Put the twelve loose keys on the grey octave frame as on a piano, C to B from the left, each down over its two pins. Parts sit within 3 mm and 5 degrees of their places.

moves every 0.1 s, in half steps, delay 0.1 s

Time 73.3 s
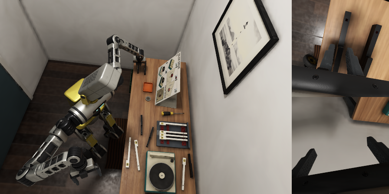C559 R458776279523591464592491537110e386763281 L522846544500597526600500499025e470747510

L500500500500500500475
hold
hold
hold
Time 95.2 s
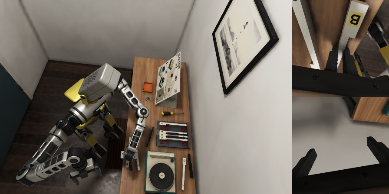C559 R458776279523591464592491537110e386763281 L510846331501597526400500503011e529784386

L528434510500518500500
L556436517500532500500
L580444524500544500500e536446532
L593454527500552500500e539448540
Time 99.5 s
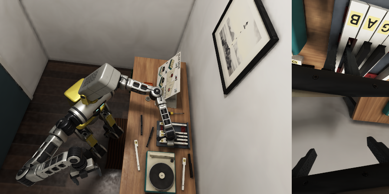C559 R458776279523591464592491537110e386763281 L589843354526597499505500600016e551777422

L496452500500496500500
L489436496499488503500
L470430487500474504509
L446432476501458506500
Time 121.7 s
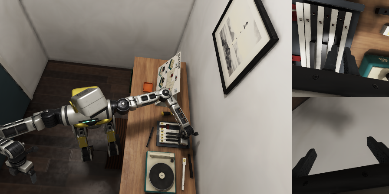C559 R376776279494591458595491469110e322763327 L603833352502600500483500402015e566771412

L511486419498562490500
L511492419498564490500
L510496422495564489500
L510500424495564489500
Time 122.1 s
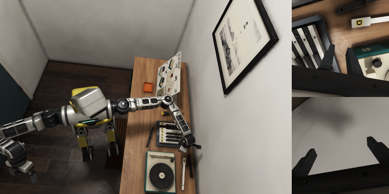C559 R376776279494591458595491469110e322763327 L606830334508600497440502420025e569773399

L509500424493566490500
L508500422492566492500e503500451
L508502422491566493500e501498447
L506504419491566493500e499504442
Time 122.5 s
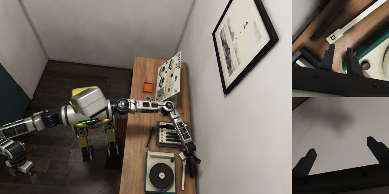C559 R376776279494591458595491469110e322762327 L608830315510598485406504465025e570773387

L505508421491560493500e496510436
L506512423491554495500e491506434
L505520437492544497500e488508438
L503526453493534499500
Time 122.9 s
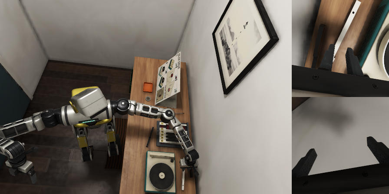C559 R376776279494591458595491469110e322763327 L609833300505597477400506502025e568775372

L501530471496522500500
L500526489
L501516497
L500506500
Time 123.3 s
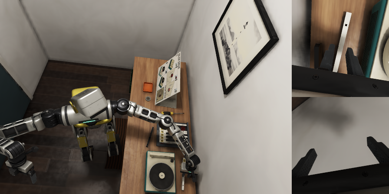C559 R376776279494591458595491469110e322763327 L609838295502596474401506515025e566777367

L500502500
hold
hold
L498514501500502500500
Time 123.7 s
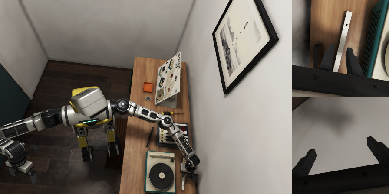C559 R376776279494591458595491469110e322763327 L609839295502596473401507515025e566778367

L496528500
L497536499
L500536500
L501530502
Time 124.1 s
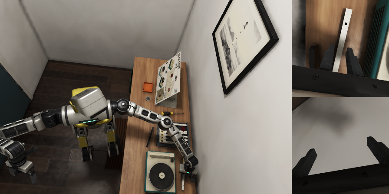C559 R376776279494591458595491469110e322763327 L609846295502596473401506516025e566780366

L500520500
L500510500
L500504500
L500502500
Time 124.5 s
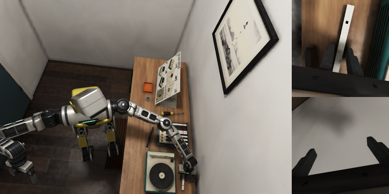C559 R376776279494591458595491469110e322763327 L609849295502596473401507516025e565782366

hold
hold
L500500500500500500475
hold
hold
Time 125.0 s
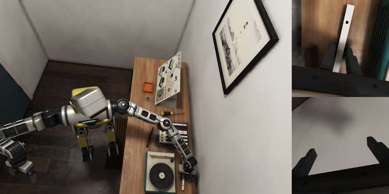C559 R376776279494591458595491469110e322763327 L609849294502596473401507516012e565782366

hold
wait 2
L500482500
L500460504500498500500
L499442518500490500500
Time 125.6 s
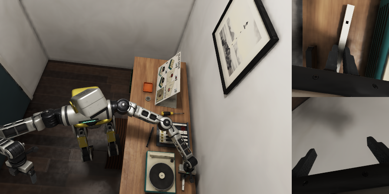C559 R376776279494591458595491469110e322763327 L609845295502596473401507515012e566780367

L498432536500480500500
L496434565501466502500
L494444592502454504500
L493458605499446503500
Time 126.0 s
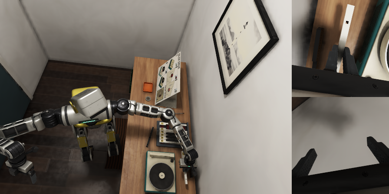C559 R376776279494591458595491469110e322763327 L608831309508596475401506490012e570774386

L492468606499442503500
L492478608500440504500
L492486608500438504500
L492494608500436504500
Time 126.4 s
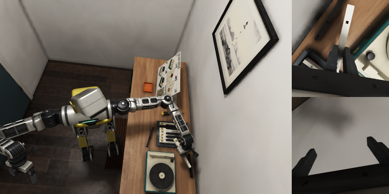C559 R376776279494591458595491469110e322763327 L606826332517596480415504447012e567772409

L492498608499436503500
L491500611499438503500
L491500611499438503500e460494578
L492500612499440503500e457498571
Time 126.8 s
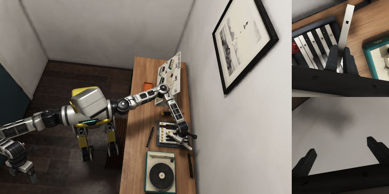C559 R376776279494591458595491469110e322763327 L604825357524596489450502413012e559770428

L490502611498444501500e452498569
L489508605498450501500
L492516591498460501500
L496530565501472502500
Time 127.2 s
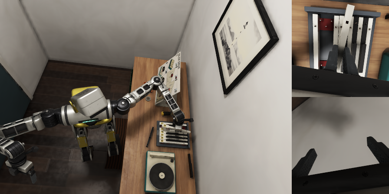C559 R376776279494591458595491469110e322763327 L602827380526596496486500401012e548769442

L497540538501480502500
L499536518500490500500
L498526505
L500514500500500500500
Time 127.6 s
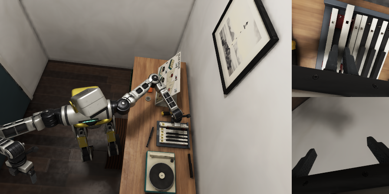C559 R376776279494591458595491469110e322763327 L601835385526597499495500400012e546768444

hold
hold
hold
L499502498
L499506498e500510500
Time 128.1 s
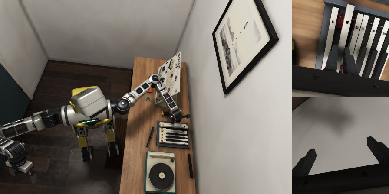C559 R376776279494591458595491469110e322763327 L602836385526597499495500400012e546769443

L499510498
L498510501
L500514500
L500518500
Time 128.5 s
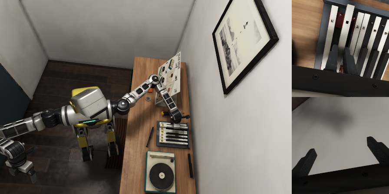C559 R376776279495591458595491469110e322763327 L601839385526597499495500400012e546770443

L500520500
L500520500
L500518500
L500512500
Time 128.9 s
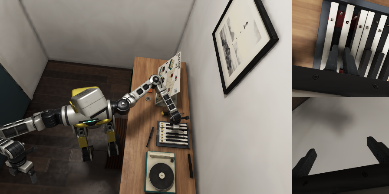C559 R376776279494591458595491469110e322763327 L601843385526597499495500400012e547770442

hold
L500502500
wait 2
L500502500500500500510
L500502500500500500505
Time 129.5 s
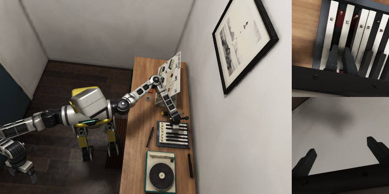C559 R376776279494591458595491469110e322763327 L601843385526597499495500400020e547770442

hold
hold
L500490500
L500472500
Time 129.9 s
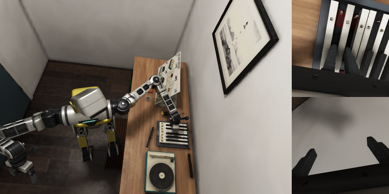C559 R376776279494591458595491469110e322763327 L602843385526597499495500400017e547770442

L489456496498506501500
L476448489497518503500e483498516
L458452479496536506508e481504517
L439466470495556509500e480500515
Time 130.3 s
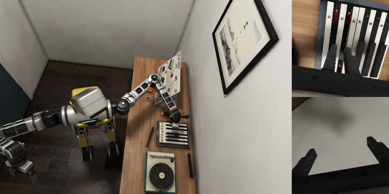C559 R376776279494591458595491469110e322763327 L596832382523597493480498402025e544769446

L429480468497568512500e481500517
L430488469497572514500e492504506
L433492470497572514500e497506503
L433496472500572515500e507504495
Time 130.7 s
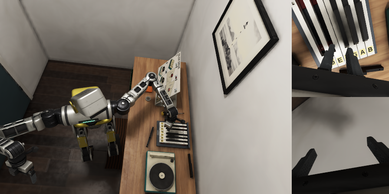C559 R376776279494591458595491469110e322763327 L579828375504598482428491431025e541770448

L432498475503574516500e515502489
L435498476504574514500e521500482
L435498476506572513500e528500475
L431500478508572514500e534502468
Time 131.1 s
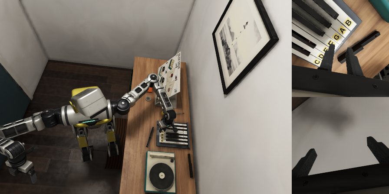C559 R376776279494591458595491469110e322763327 L566828370487598488405484473025e546770444

L434504479507568512500e535502465
L439510481508562509500
L447516484508552508500
L458524488506540504500
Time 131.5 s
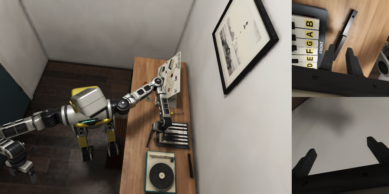C559 R376776279494591458595491469110e322763327 L552830366477597503404477518025e554770435

L473528492503526503500
L489526496
L499518498500502500500
L500508500
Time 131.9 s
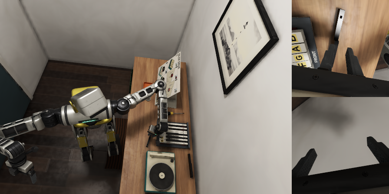C559 R376776279494591458595491469110e322763327 L549836364477597507407476529025e556769431

hold
hold
L500514500
L500530500
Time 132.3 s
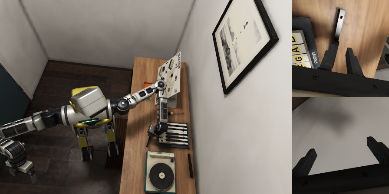C559 R376776279494591458595491469110e322763327 L549837365477597507407476529025e556769431

L500538500
L500538500e506506489
L500530500e504510494
L500520500e503506492
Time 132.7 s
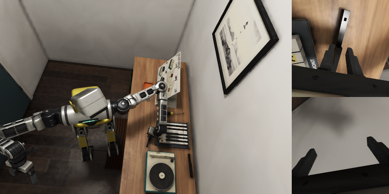C559 R376776279494591458595491469110e322763327 L549845365477597507407476529025e558770430

L500510500
hold
L500502500
L500500500500500500475
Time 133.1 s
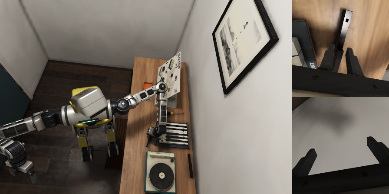C559 R376776279494591458595491469110e322763327 L549846365477597507407476529025e558770429

hold
hold
hold
hold
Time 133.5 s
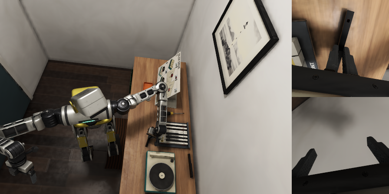C559 R376776279494591458595491469110e322763327 L549846365477597507407476529010e558770429

hold
L500482500
L502460499500498500500
L510442502499486498500
L522432506500470496500
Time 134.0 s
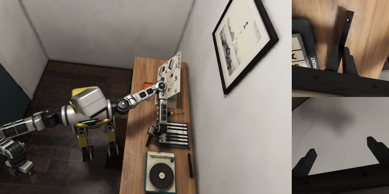C559 R376776279494591458595491469110e322763327 L550838365477597505406477525010e556769432

L542432512500452496500
L561440515501438493500e475504533
L571452517500430491500e478506525
L576466519502428490500e484498518
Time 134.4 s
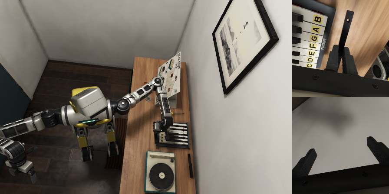C559 R376776279494591458595491469110e322763327 L562825368482598496403482481010e551770439

L578478523504426489500e487494515
L578488523505426491500e492492508
L578494523507428491500e500494500
L580498524508428492500e506492493
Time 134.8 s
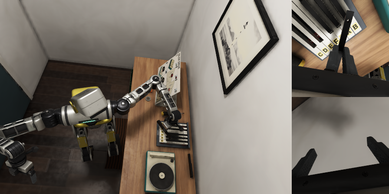C559 R376776279495591458595491469110e322763327 L579822373492599493428490431010e549768440

L581502526508428494500e510496489
L581502526508430494500
L578506525508436494500
L571514524509444496500
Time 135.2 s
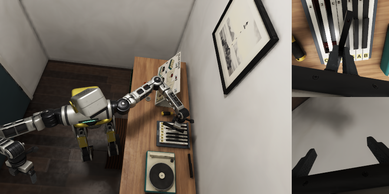C559 R376776279494591458595491469110e322763327 L599823379499600498478498402010e552767437

L548530516506458498500
L526542509504474498500
L511538504502488499500
L503528501
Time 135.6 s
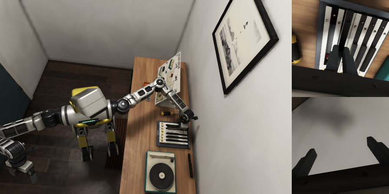C559 R376776279494591458595491469110e322763327 L604830381500600500496500400010e555767433

L500514500
L498504501500500500500
hold
hold
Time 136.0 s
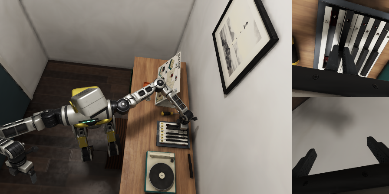C559 R376776279494591458595491469110e322763327 L604832381500600500496500400010e555767433

L499506498
L497512497e502510499
L497512499
L500512500
